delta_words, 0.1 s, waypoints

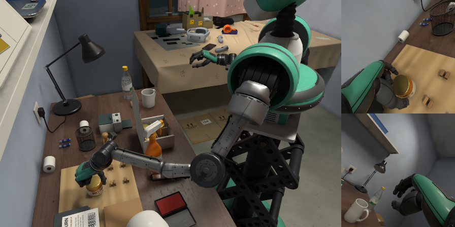R 130 556 1261, -82 57 8, -57 -82 5, 13, tips 15 33 124, 24 61 125, 7 61 125, -10 40 66, -22 39 59. L -297 747 586, 5 100 6, 99 -4 -12, 46, tips 15 -5 125, 15 -89 126, 6 -44 74, -9 -40 66, -21 -39 59. Base. Camera 821, 0 58 81, 100 0 0

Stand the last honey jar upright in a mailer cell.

R up 1 tipaway 0 open 1t500500500i500500500m500500500r500500500l501500499 L down 1 tipaway 0 close 14t500490500i500510500m500500500r500500500l500500500 B500500499
